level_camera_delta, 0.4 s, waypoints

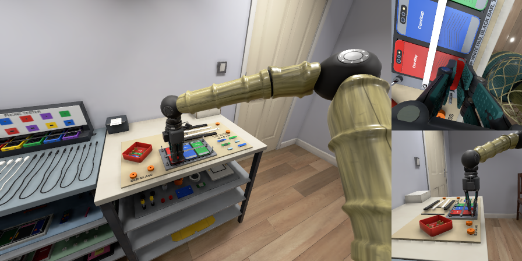R -84 420 507, 1 100 1, 40 0 -91, 13. Camera 474, 0 50 87, 100 0 0

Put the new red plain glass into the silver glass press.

R500502500499500501498
